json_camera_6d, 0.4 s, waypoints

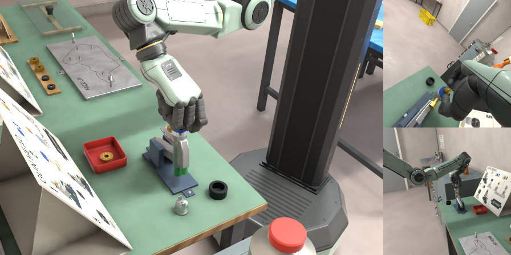R -27 -2 971, -6 80 59, 72 45 -53, 14, tips 23 33 129, 23 80 131, 8 52 89, -13 48 80. Base. Camera 747, 5 -80 -60
{"arm": {"position": [-0.027, -0.002, 0.971], "rotation": [0.693, -0.398, 0.601, 0.719, 0.445, -0.534], "gripper": 0.014, "thumb": [0.023, 0.033, 0.129], "index": [0.023, 0.080, 0.131], "middle": [0.008, 0.052, 0.089], "ring": [-0.013, 0.048, 0.080]}, "base": [0.000, 0.000, 0.000]}

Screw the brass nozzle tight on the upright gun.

{"arm": {"position": [-0.026, -0.003, 0.971], "rotation": [0.596, -0.456, 0.661, 0.802, 0.385, -0.457], "gripper": 0.014, "thumb": [0.022, 0.032, 0.129], "index": [0.023, 0.080, 0.131], "middle": [0.008, 0.053, 0.088], "ring": [-0.013, 0.048, 0.080]}, "base": [0.000, 0.000, 0.000]}
